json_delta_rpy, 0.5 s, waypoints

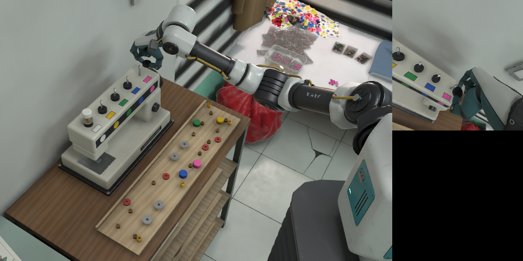R 524 -588 271, -1 0 -100, 85 -53 -1, 12, tips 17 28 107, 17 65 108, 6 44 63, -10 43 56, -22 42 51. Base. Camera 439 494 1207, -5 -66 -75, -100 0 7

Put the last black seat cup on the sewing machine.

{"arm": {"position": {"x": 23.7, "y": -16.1, "z": -9.2}, "rotation": {"roll": -0.2, "pitch": -0.5, "yaw": 1.5}, "grip": 0.00, "thumb": {"thumb_x": -0.3, "thumb_y": 3.1, "thumb_z": -1.6}, "index": {"index_x": 0.4, "index_y": -5.1, "index_z": -2.0}, "middle": {"middle_x": 0.0, "middle_y": 0.0, "middle_z": -0.1}, "ring": {"ring_x": -0.3, "ring_y": -0.6, "ring_z": 0.0}, "little": {"little_x": 0.4, "little_y": 0.0, "little_z": 0.0}}, "base": {"forward": -0.1, "left": -0.2, "turn_left": 0.0}}
